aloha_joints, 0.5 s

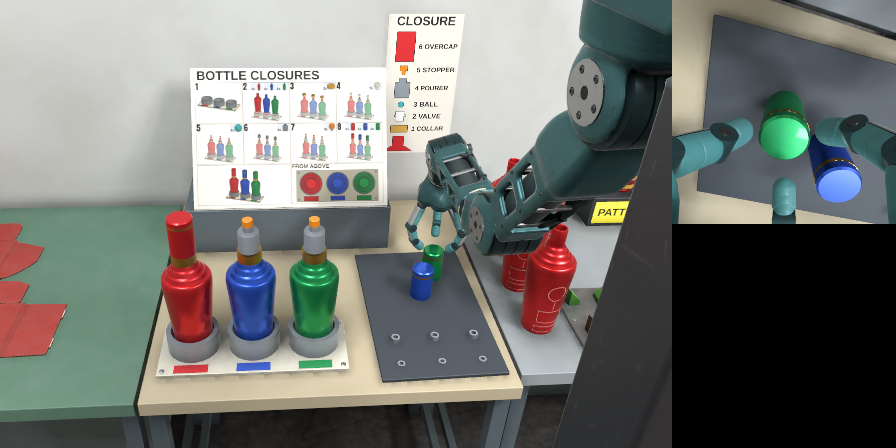R joints 2 31 62 -15 -55 -156, 614 -40 100, 0 0 -100, -93 36 0, 52, tips 0 -34 153, 30 17 152, -29 17 153. Torso joints 754. Base. Camera -422 391 839, 82 -18 -54, -19 -98 2
[0.031, 0.537, 1.083, -0.259, -0.967, -2.731, 0.35, 0.000, -0.034, 0.153, 0.030, 0.017, 0.152, -0.029, 0.017, 0.153, 0.754, 0.000, 0.000, 0.000]

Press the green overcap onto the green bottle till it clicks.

[0.031, 0.581, 0.815, -0.314, -0.752, -2.648, 0.31, 0.000, -0.028, 0.153, 0.027, 0.015, 0.153, -0.024, 0.014, 0.153, 0.754, 0.000, 0.000, 0.000]
